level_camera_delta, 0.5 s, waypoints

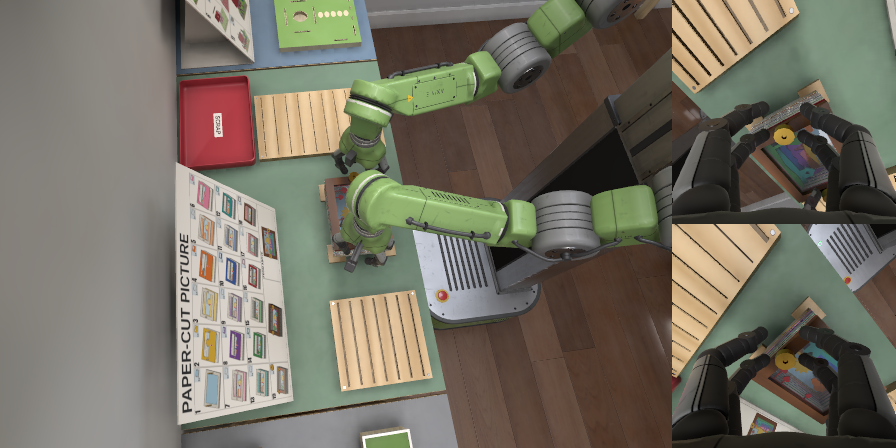R 92 862 447, 2 100 1, 79 -1 -61, 34, tips 18 -25 147, 18 25 146, -18 25 147, -18 -25 147. L 95 862 264, 1 100 -1, -90 1 43, 33, tips 18 25 147, 18 -25 147, -18 -25 147, -18 25 147. Base. Camera 941, 4 94 34, 100 -5 0

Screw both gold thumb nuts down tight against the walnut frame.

R502464521500500500503t500499500i500501500m500501500r500499500 L511463479500500500504t500502500i500499500m500499500r500502500 B500500500
